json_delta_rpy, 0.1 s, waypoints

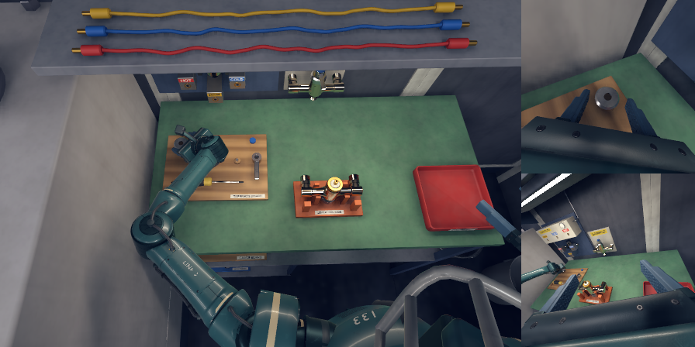R 393 -202 386, 79 54 -29, 53 -84 -12, 110. L 557 581 57, 34 67 -66, 89 -46 -1, 64. Base. Camera 88 240 994, 40 7 -91, 19 -98 1

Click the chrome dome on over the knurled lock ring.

{"right": {"position": {"x": 0.0, "y": -0.1, "z": 0.0}}, "left": {"position": {"x": 6.7, "y": 12.2, "z": -21.1}, "rotation": {"roll": -0.1, "pitch": 0.1, "yaw": -0.6}}, "base": {"forward": 0.0, "left": -0.1, "turn_left": 0.0}}
